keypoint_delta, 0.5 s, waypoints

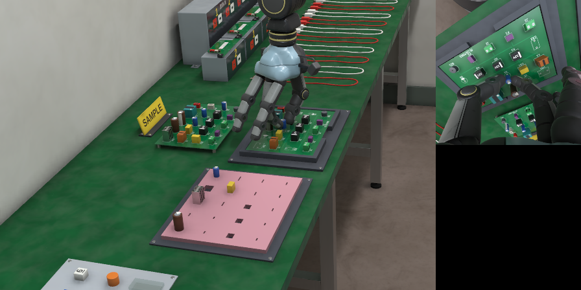R 88 699 1495, -4 100 -3, -77 -5 -63, 8, tips 0 -17 176, 30 111 168, 0 15 179, -30 111 167. Camera 736, -4 45 89, 100 9 0

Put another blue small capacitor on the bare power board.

R500504499495499496507500507t500503499i500501500m500494498r500500500
